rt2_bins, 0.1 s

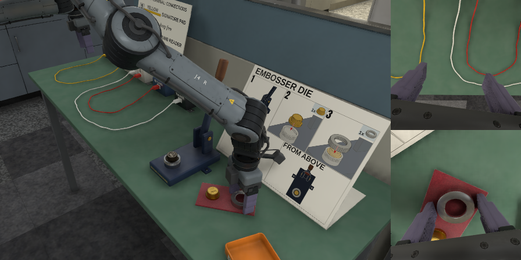R 357 -594 18, 0 0 -100, -22 -98 0, 69. L 260 294 195, 7 -7 -99, -3 -100 7, 94. Base. Camera -87 -1030 655, 46 69 -56, 83 -56 0

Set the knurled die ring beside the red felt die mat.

0 128 128 128 128 128 128 61 128 128 128 128 128 128 0 128 128 128
